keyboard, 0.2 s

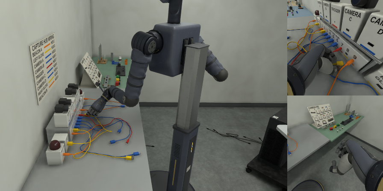R 246 535 1744, -46 85 -25, -48 0 88, 17, tips 17 24 106, 17 69 108, 6 43 74, -10 40 66, -21 39 60. L -340 746 1381, -62 78 11, 18 0 98, 13, tips 15 -27 125, 15 -67 126, 6 -44 74, -10 -40 66, -22 -40 59. Base. Camera 776, 2 40 92, 100 -5 0

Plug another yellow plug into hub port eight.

L> a5 f8 w1 e1
